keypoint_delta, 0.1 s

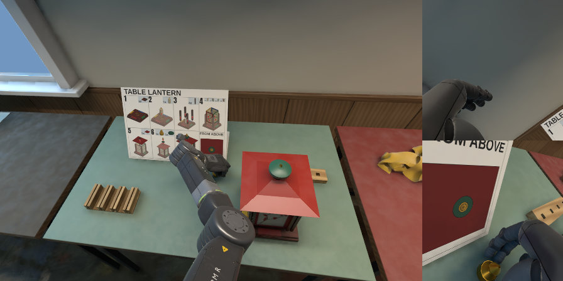R -31 735 478, 0 100 0, 92 0 40, 40, tips 15 20 125, 24 74 126, 6 74 125, -10 40 66, -21 39 59. L -449 164 393, 11 87 49, -19 50 -85, 96, tips 15 12 123, 21 -106 124, 4 -106 125, -13 -107 122, -28 -104 102. Base. Camera 750, -5 75 66, 100 6 0

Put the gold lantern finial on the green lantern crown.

R500500500496501499504501502t500499500i499500500m500499500r500500500l500500500 L500500501 B500500500
